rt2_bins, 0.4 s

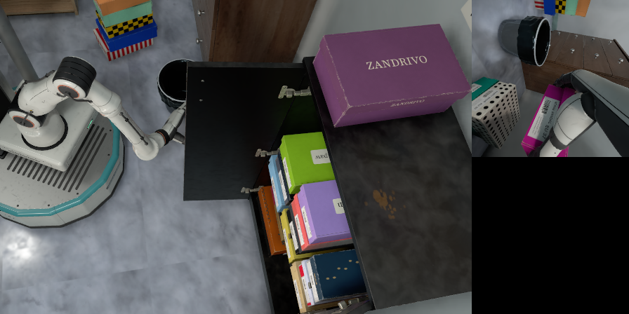R 601 256 363, 79 38 -47, -44 90 0, 136, tips 22 -26 169, 30 159 170, 6 159 172, -17 165 161, -40 152 142. Base. Camera 831 -551 1983, -3 42 -91, 94 32 12

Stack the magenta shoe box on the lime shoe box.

0 87 82 174 129 125 143 0 128 128 128 128 128 128 128 128 128 128 128 128 128 128 128 128 128 128
